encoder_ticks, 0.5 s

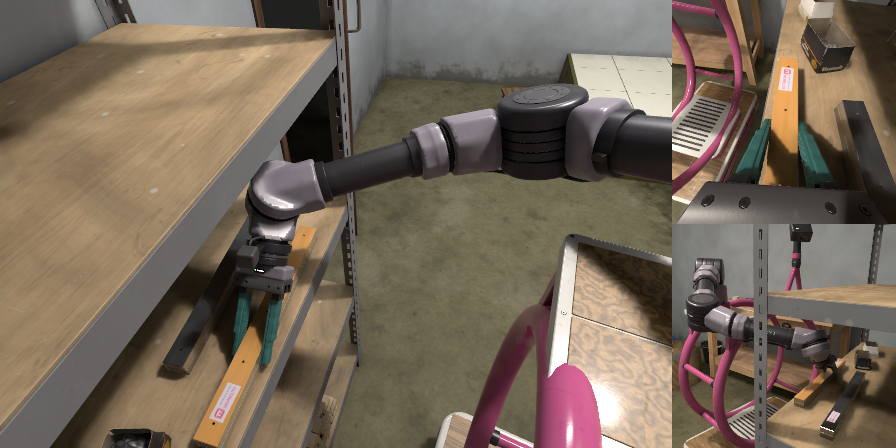R joints -50 107 85 73 143 -77 -58, 89 549 20, -72 -13 -68, -18 98 0, 36. Camera -80 273 560, 61 37 -70, 45 -89 -7
1474,3270,3020,2881,3676,1169,1393,36

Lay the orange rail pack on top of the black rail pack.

1482,3241,3035,2912,3687,1157,1433,0
